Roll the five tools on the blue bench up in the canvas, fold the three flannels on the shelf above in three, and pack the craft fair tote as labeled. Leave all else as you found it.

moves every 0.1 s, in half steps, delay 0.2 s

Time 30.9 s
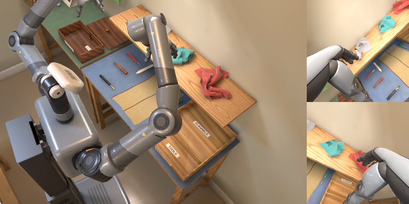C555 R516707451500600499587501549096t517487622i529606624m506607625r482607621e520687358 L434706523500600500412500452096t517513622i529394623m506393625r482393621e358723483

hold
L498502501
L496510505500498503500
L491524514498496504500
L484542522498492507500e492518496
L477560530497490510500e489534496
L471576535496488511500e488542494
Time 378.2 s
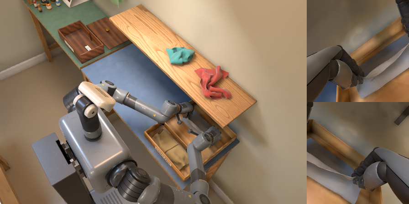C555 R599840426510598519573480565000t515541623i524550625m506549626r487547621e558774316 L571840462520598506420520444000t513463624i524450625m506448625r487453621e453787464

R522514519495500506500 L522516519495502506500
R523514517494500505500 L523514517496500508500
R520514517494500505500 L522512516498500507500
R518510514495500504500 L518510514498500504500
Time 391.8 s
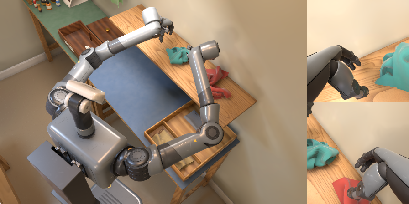C555 R577741479498600509545493589054t517512624i527582624m506583624r484583621e566727369 L528741524507600504443507418055t517489623i527418625m506417625r484417621e437741477

R498500501500506500500t500507500i499494500m500494500r501494500 L487500492502502499500t500506500i501494500m500494500r499494500
R499500498500512500500t500513500i499488500m500488500r501488500 L473498481505506496500t500508500i501493500m500493500r499493500
R496500498500518500500i499488500m500488500r501488500 L457498470508510494500
R493502500498522501500t500504499i500498500m500499500r500495500 L443502465508512494500
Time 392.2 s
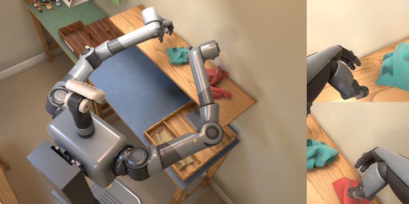C555 R577742480498600508547493588051t517514624i527581625m506582625r484581621e566727369 L527742524508600504443508418057t517490623i527416625m506416625r484416621e436742477

R492504503498524501500t501514497i499493499m500497499r500497500 L437502463510514493500t500501500m500499500r500499500
R494506505498526501500t500501500i500499500m500499500 L434502462510514493500
R495504504500526500500t501510498i499492499m500494499 L434502460510514493500
R498504501499526498500t499495501i500501500m500499500 L436500458510514493500
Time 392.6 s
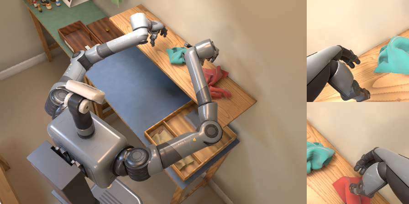C555 R576742480499600508562494578026t517528623i526569624m506572624r485570621e564727371 L515741516514598511436518425069t517497623i527411625m506410625r484410621e417752479

R496506501497526500500m500499501 L439500459508514494500
R494506502498526501500i500503501m500500501 L441500462508514494500
R495508504500526500500 L441504465508514491500
R495510504500528500500t500499500 L442510466508516491500
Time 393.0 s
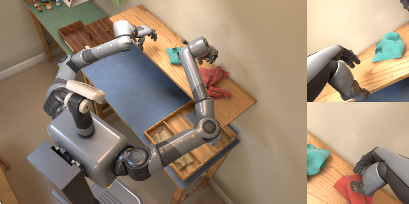C555 R575743481500600507574495567025t517527623i525568624m506569624r485569621e563726374 L503741509520597517431526433069t517497623i527411625m506410625r484410621e405758478

R495510504500528500500 L451520472507520490500
R495510504500528500500 L460530480506524488500
R495510504500528500500e486492521 L470540487506526488500
R495510504498528501500 L477546493506526485500
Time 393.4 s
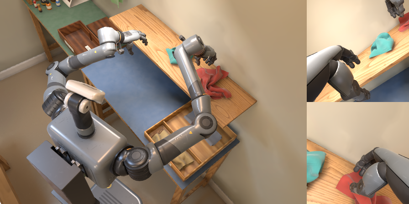C555 R574745482501600507586495550027t517525623i526569625m506569625r485569621e561727379 L491744502529593521425536444069t517497623i527411625m506410625r484410621e390765472

R495510504498528501500 L479548496505526484500
R495510504500528500500 L476550495506528485500
R495510504500530500500 L476550495506528485500
R495510504500528500500 L479550496505526484500
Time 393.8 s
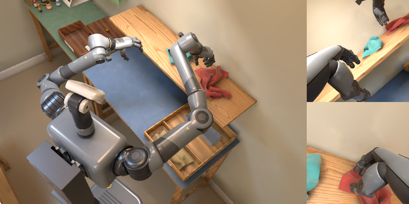C555 R573747482502600506595496531028t517525623i526569625m506569625r485569621e557726384 L486753499543589518420546461069t517497623i527411625m506410625r484410621e379777461

R495510504500528500500 L480550497505526484500
R497512502501526502500 L482550496505528486500
R497514502501524502500 L485548496505528486500
R498514501498524501500 L489546498502526486500
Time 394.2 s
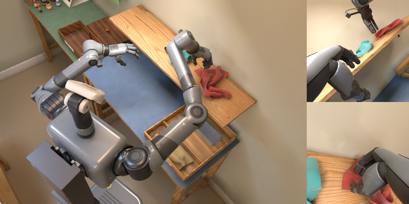C555 R572749483503600505599496510028t517525623i526569625m506569625r485569621e553726389 L482763498556582512421557480069t517497623i527411625m506410625r484410621e372786449

R498514501498524501500 L492542499500524487500
R497514502500522500500 L494540499500524490500
R497514502500520500500 L494540499500524490500
R498514501500522500500 L496542498499526488500
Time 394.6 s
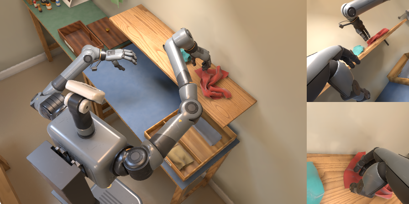C555 R572752484503600505600497491028t517525623i526569625m506569625r485569621e548727394 L479773498566575502425566496069t517497623i527411625m506410625r484410621e372791443

R500514500500524500500 L496542498499526488500
R498514501500522500500 L497540500499526488500
R497512502500520500500 L497536500500524490500
R497510500500516500500 L497530500498518491500
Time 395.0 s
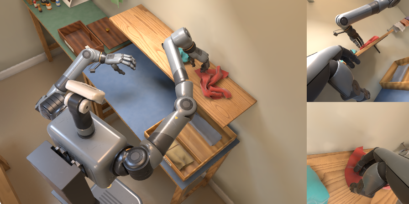C555 R571755484504600504597497475028t517525623i526569625m506569625r485569621e543728399 L478782497571569489431572509069t517497623i527411625m506410625r484410621e377795442

R499506498500510500500 L499518498499512496500
R502504499500506500500 L499508498
L500502497500502500500
hold
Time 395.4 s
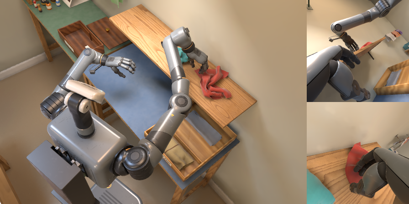C555 R571758484504600504593497463028t517525623i526569625m506569625r485569621e538729402 L478788497573564478438577518069t517497623i527411625m506410625r484410621e382797443

L500500500
hold
hold
R499506498
R499514498
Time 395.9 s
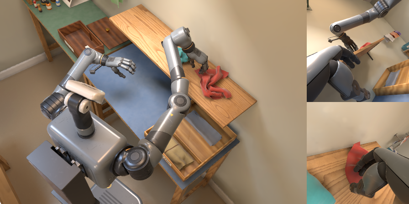C555 R571758484504600504593497462028t517525623i526569625m506569625r485569621e538729402 L478788497573564478438577518069t517497623i527411625m506410625r484410621e382797443

R500518500499500498500
R500516500
R500510500
R500506500
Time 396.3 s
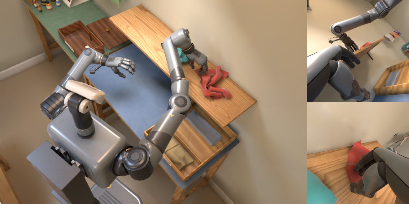C555 R571760484505600503593497463028t517525623i526569625m506569625r485569621e539730402 L478788496573564478438577518069t517497623i527411625m506410625r484410621e382797443

R500506500e504496495
R500506500
hold
hold
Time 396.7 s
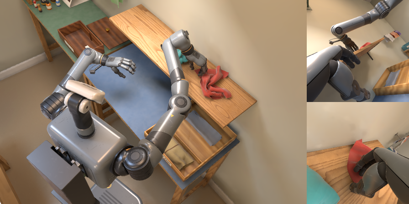C555 R571762484505600503593496462028t517525623i526569625m506569625r485569621e539731402 L478788497573564478438577518069t517497623i527411625m506410625r484410621e382797443

R500504500
R500506500
Rm500501500
hold
hold
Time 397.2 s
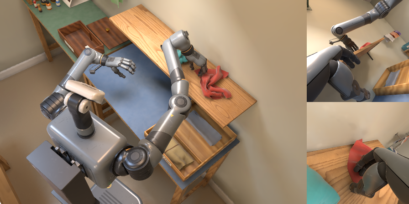C555 R571763484505600503593496462027t517525623i526569625m506569625r485569621e539730402 L478788496573564478438577518069t517497623i527411625m506410625r484410621e382797443

R503506498t500504500i499494500m500495500r500495500
R506506498
R508506497i499494499r500495500
R510506497t500504500i499494499m500495500r500495500
R510506497t500504500i499494500m500495500r500495500
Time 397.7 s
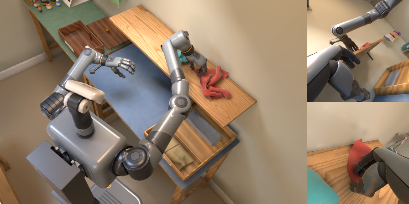C555 R571763484505600504593497463020t517527623i525563625m506565624r486565621e540731402 L478788496573564478438577518069t517497623i527411625m506410625r484410621e382797443

R510506497t500505500i500496500m500496500r500495500
R509506496t500505500i500496500m500495500r500495500
R509506496t500506500i500495500m500496500r500495500
R510506497t500506500m500496500r500495500
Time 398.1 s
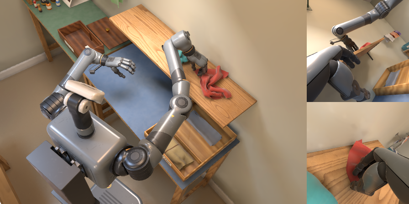C555 R573763483505600504593497463012t517530624i524558625m506559624r486559621e540731401 L478788496573564478438577518069t517497623i527411625m506410625r484410621e382797443

R510506497t500506500i500495500m500496500r500495500
Rt500507500i499495500m500496501r500495500
Rt500507499i500495499m500496500r500495500
Rt500508499i500495499m500495500r500495500
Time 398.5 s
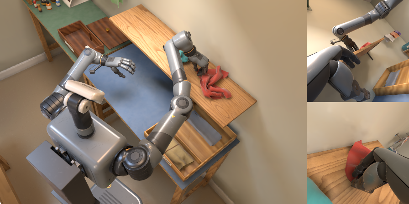C555 R574762483505600504593497463003t517534624i524553625m506554624r487553621e541731401 L478788496573564478438577518069t517497623i527411625m506410625r484410621e382797443

Rt500507499m500495500
Rt500507499m500496500
Rt500508499m500499500
Rt501510497i500495498m500498499
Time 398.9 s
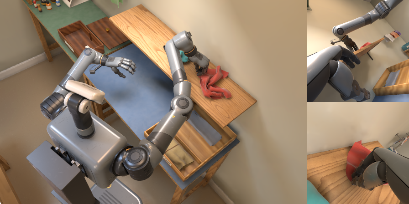C555 R574762483505600503593496462000t516538625i524550625m506549625r487548621e541731401 L478788496573564478438577518069t517497623i527411625m506410625r484410621e383797443

Rt503522491i499488495m500494497
Rt505532484i498481491m500490495
R498500501500498500500t505533483i498479490m500490495
R496492501
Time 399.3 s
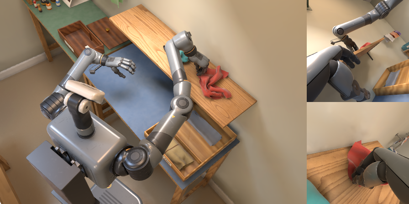C555 R574762483505600503593496462000t516543624i524551625m506548624r487548621e541731401 L478788496573564478438577518069t517497623i527411625m506410625r484410621e383797443

R496486501499498498500
R494482499499496498500
R493482500
R494482499500498497500
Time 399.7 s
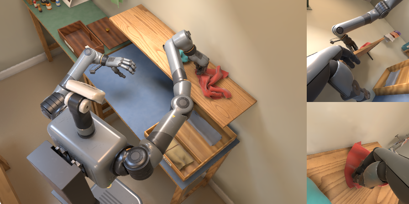C555 R573760483506600503593495465000t516544623i524551625m506547624r487548621e541730401 L478788497573564478438577518069t517497623i527411625m506410625r484410621e382797443

R496490501
Rt501498500i500501499m500504500r500504500
R500500500
Rt501499500i500500499m500503500
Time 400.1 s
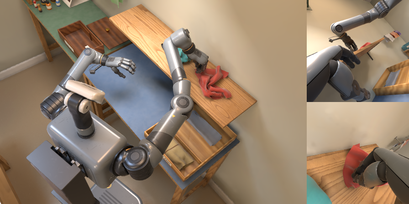C555 R572758483507600503594494465000t516544623i524551625m506547624r487548621e541729401 L478788496573564478438577518069t517497623i527411625m506410625r484410621e382797443

Rt503522490i499486494m500495497
Rt502521491i499487495m500496498r500501500
R500498500500502500500t501505497i500499499m500506500r499509501
R500498500502506499500t500481501i502520502m500518501r498520501
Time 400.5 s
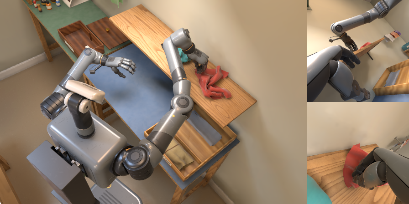C555 R572758483507600503594494466000t516545622i524553625m506550624r487552621e541729401 L478788497573564478438577518069t517497623i527411625m506410625r484410621e382797443

R498496501502508499500t500471501i502524501m500530503r498524500
R498496501502508499500t500470501i502518500m500522501r498517499
R498496501502506499500t500482500i501512498m500513499r499510499
R500496500502506496500
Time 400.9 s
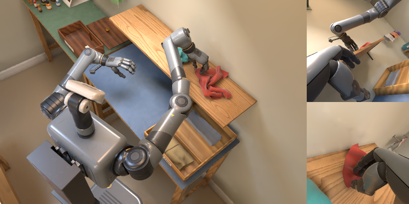C555 R572757483508600504592494461037t516521623i526574626m506576626r485575622e539728402 L478788497573564478438577518069t517497623i527411625m506410625r484410621e382797443

R500496500502508496500
R500498500502506499500
R500500500500504500500t500501500
Ri500499500
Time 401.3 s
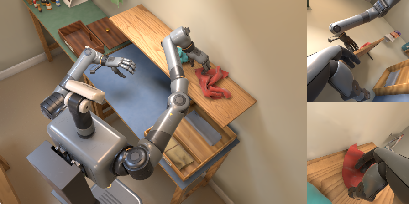C555 R572757484510599504590493457049t516514623i527579624m506580625r485579621e537728403 L478788496573564478438577518069t517497623i527411625m506410625r484410621e382797443

R500502500500502500500
R502504499
R502504499500502500500
R500504500
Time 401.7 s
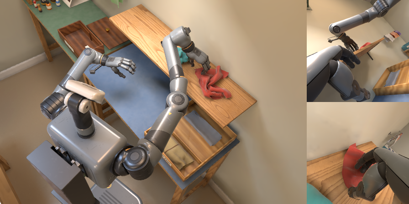C555 R572757484510599504589493455048t516515623i526579624m506580625r485579621e536728403 L478788497573564478438577518069t517497623i527411625m506410625r484410621e382797443

R500508500
R500514500
R500516500
R500516500
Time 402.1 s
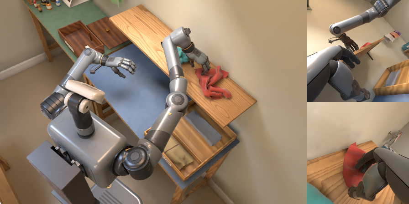C555 R572758484510599504589493454048t516515623i526579624m506580625r485579621e536729404 L478788497573564478438577518069t517497623i527411625m506410625r484410621e382797443

R500514500
R502510499
R500508500
R500506500
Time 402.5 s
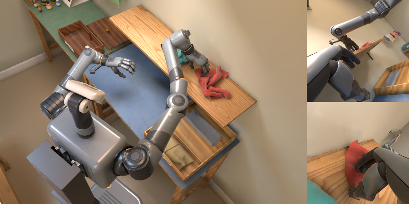C555 R572762484510599504589493454048t516515623i526579624m506580625r485579621e537731403 L478788497573564478438577518069t517497623i527411625m506410625r484410621e382797443

hold
Rt500500501
Rt500499501
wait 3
R500506500
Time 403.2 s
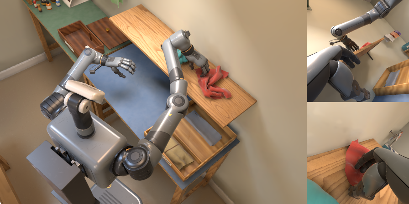C555 R572762484510599504589493454047t517515624i526579624m506580624r485579621e537731403 L478788496573564478438577518069t517497623i527411625m506410625r484410621e382797443

hold
R500508500
Rt500498500
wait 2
R503508500t500504500i500495500m500495500r500495500
R504508499499500498500
R506508498t500505500m500495500r500495500
R508508497498498497500i500496500m500495500r500495500
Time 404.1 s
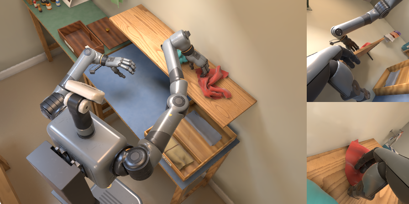C555 R572762484510599505589494454045t517515624i526576625m506577624r485577621e537731403 L478788496573564478438577518069t517497623i527411625m506410625r484410621e382797443

R509508496t500505500i500496500m500495500r500495500
R511508494t500505500i500496500m500495500r500495500
R510508497499500498500t500506500i500496500m500495500r500495500
R509508498i500496500m500495500r500495500
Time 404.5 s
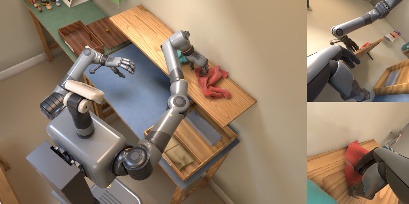C555 R573762483511599504589492455037t517516624i526571624m506570624r485570621e538731402 L477788496573564478438577518069t517497623i527411625m506410625r484410621e382797443

R508508497498500497500t500507499i500496500m500495500r500495500
R509508496498498497500t500507499i500496500m500495500r500495500
R510508497t500507500i500496500m500495500r500495500
R510508497i500496500m500495500r500495500
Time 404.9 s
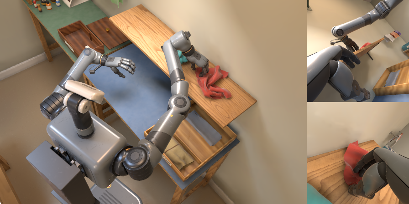C555 R574762483512599504589491456029t517520624i525567624m506565625r486564621e539732402 L478788496573564478438577518069t517497623i527411625m506410625r484410621e382797443

R509508496499500498500t500506500i500496500m500495500r500495500
R509508496498500497500t500508500i500496500m500495500r500495500
R510508497i500496500m500495500r500494500
R510508497t500508500i500495500m500495500r500494500
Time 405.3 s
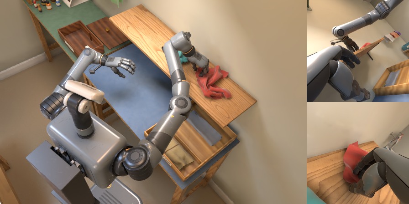C555 R575762482512599504590491457020t517524624i525562625m506559625r486558621e540732401 L478788496573564478438577518069t517497623i527411625m506410625r484410621e382797443

R509510496499500498500t500508499i500495500m500495500r501494500
R508510497499498498500t500508499i500495500m500495500r501494500
R506508498t500508499i500495500m500495500
R504508499i499495500m500495500
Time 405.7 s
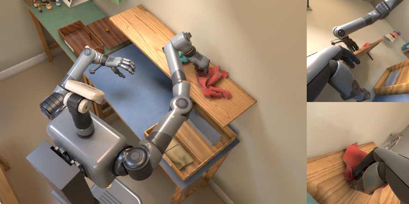C555 R576762482513599504590489457007t517531624i524556625m506553625r487551621e541732401 L478788496573564478438577518069t517497623i527411625m506410625r484410621e382797443

Rt500506500i499494500m500499500
Rt500503499
Rt501515495i499492497m500495498
Rt503527489i499487494m500490496
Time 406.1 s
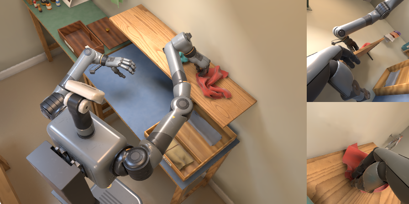C555 R576762481514599503590489458000t517534625i524551625m506550625r487548621e541732401 L478788496573564478438577518069t517497623i527411625m506410625r484410621e383797443

Rt504535484i499485492m500488494
Rt505532485
Ri499485492
Rm500492496
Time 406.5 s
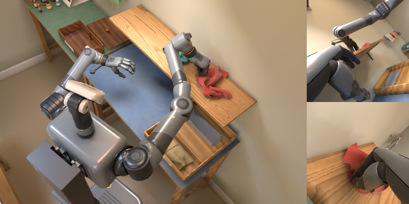C555 R577762481514599503590489458000t515542622i524548624m506546623r487547621e541732401 L478788496573564478438577518069t517497623i527411625m506410625r484410621e382797443

R501504502
R497496500499496498500
R493488500499494498500
R492482499499492498500e510484493
R490478497499492498500m500491495
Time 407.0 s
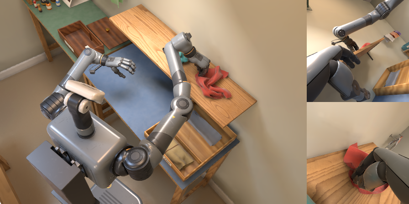C555 R576762481514599503590488459000t515543622i524549624m506547624r487548621e541732400 L478788496573564478438577518069t517497623i527411625m506410625r484410621e382797443

R490478497497492500500
R492478499497492500500
R492480499499492498500
R493484500499492498500
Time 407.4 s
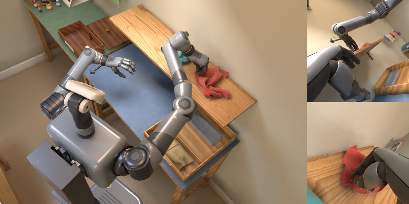C555 R574758481515599502592487464000t516543622i524549624m506547624r487548621e543729399 L478788496573564478438577518069t517497623i527411625m506410625r484410621e382797443

R497490500t504521491i499488494m500497497r500504500
R499496498
hold
Rt503516492i499489495m500497498
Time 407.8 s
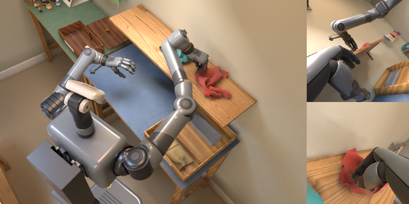C555 R573755481516599502594486469000t516543622i524549624m506547624r487548621e544728398 L478788497573564478438577518069t517497623i527411625m506410625r484410621e382797443

Rt502509496i499493497m500499499
Rt501501499i500498499m500502500
R498502501500502503500t500498500i500500499m500503501r500501500
R494504502502506509500t500494500i500505500m500508501r500505500
R488506504504508512500t499487500i501512501m500511501r499508499
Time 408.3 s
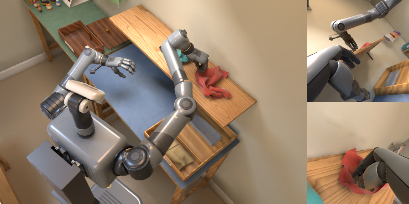C555 R573755481515599502594486469000t516542622i524552625m506550624r487552621e544728398 L478788497573564478438577518069t517497623i527411625m506410625r484410621e382797443

R488508504504508515500t500486501i501514501m500514501r499512500
R490510503505508516500i501511501m500510500
R490510503505508516500
R492510503504506512500t500499501i500501500r500502500
